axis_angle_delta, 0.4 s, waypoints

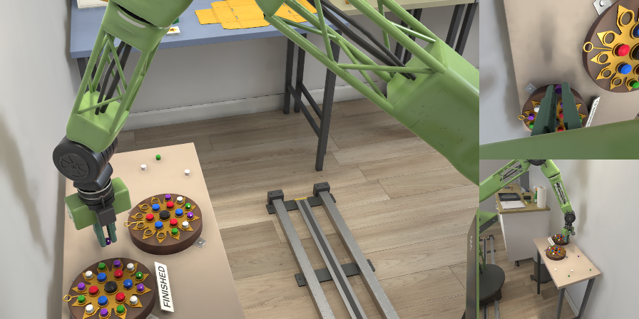R 865 107 52, 0 0 -100, -60 -80 0, 11. Camera 370 680 839, 27 -73 -63, -94 -34 0

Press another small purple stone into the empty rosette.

position: -6.8 -5.7 1.0; rotation: 0.00 0.02 -1.00 6.2; gripper: 0.0
